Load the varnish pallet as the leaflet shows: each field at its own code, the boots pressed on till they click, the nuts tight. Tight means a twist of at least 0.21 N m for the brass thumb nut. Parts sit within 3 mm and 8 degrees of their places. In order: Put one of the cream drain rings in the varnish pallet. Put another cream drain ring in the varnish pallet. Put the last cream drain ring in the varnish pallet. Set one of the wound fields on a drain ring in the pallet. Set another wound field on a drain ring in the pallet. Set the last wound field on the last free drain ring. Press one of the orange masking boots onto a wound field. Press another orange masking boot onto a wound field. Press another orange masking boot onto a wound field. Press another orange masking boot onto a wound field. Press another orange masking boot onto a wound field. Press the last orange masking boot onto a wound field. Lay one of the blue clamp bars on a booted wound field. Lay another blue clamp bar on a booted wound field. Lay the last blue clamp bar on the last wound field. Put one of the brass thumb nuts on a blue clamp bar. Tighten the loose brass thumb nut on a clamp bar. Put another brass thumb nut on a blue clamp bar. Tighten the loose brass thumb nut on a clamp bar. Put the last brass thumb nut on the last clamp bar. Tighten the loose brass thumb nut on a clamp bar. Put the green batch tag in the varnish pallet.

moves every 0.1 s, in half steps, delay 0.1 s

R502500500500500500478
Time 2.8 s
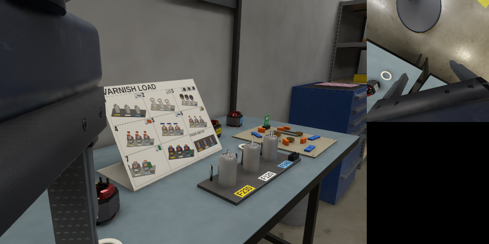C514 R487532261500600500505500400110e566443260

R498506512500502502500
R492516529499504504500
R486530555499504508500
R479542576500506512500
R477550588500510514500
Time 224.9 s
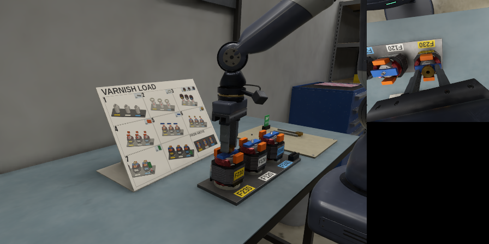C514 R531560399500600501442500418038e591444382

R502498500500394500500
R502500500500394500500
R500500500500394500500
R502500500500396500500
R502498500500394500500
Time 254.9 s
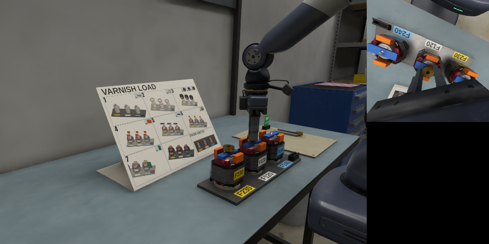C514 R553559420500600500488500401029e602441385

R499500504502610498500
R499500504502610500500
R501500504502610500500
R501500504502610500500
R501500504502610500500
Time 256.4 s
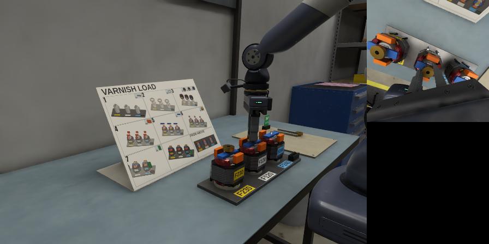C514 R552559420500600499520501598029e601441385

hold
R504500503500500500500
hold
hold
R504500503500500500510
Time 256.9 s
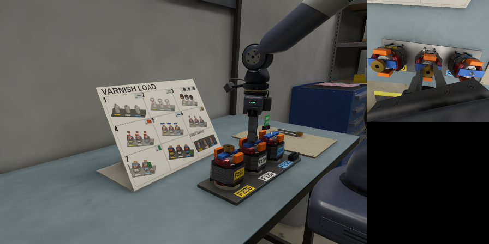C514 R552559420500600499538500593029e601441385

R504500503500498500509
hold
hold
R500500500500476500500
R500500500500432500500
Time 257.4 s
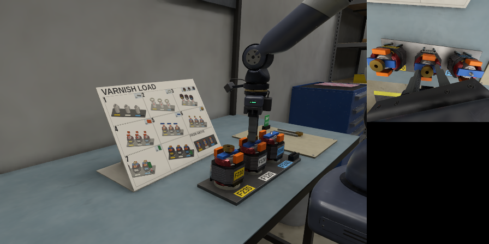C514 R553560420500600499535500594038e602441385

R500498500500400500500
R502498500500392500500
R502500500500392502500
R500500500500392502500
R500500500500390500500
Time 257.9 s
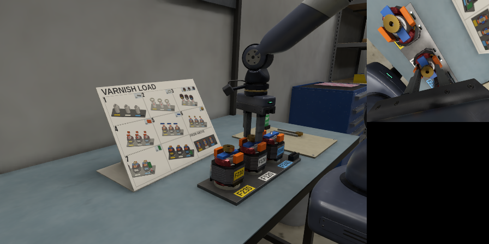C514 R553560420500600500445500584038e601441385

R502500500500390500500
R502500500500392500500
R502498500500390500500
R500498500498392500500
R500500500498390500500
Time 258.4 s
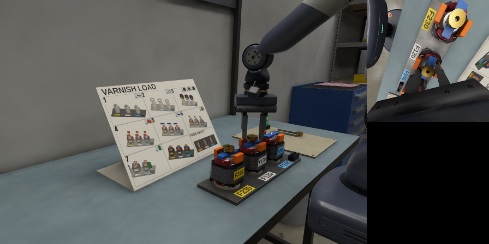C514 R552559420501600500400501494038e602441385

R502500500500392500500
R502500500500390500500
R502500500500392500500
R502500500498390500500
R502498500498388500500
